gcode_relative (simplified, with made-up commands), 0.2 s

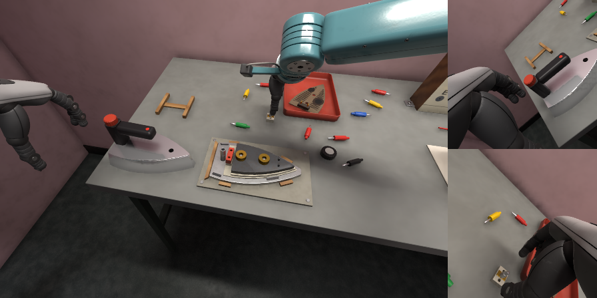R 637 -182 857, 0 -1 -100, 96 -29 0, 29, tips 15 16 124, 15 77 125, 6 44 74. L 480 244 938, 0 0 -100, -96 29 0, 84, tips 15 3 124, 24 -96 125, 7 -97 125. Base. Camera 213 -8 1205, 63 -7 -77, -10 -99 0

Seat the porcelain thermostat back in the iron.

T1 G91 G1 X-0.4 Y0.0 Z-6.0 A0.0 B0.0 C0.0 S23.9
T1 M100 (thumb) 0.1 0.3 0.5
T1 M100 (index) 0.0 -0.8 0.0
T2 G91 G1 X0.0 Y0.0 Z0.0 A0.0 B0.0 C0.0 S83.9
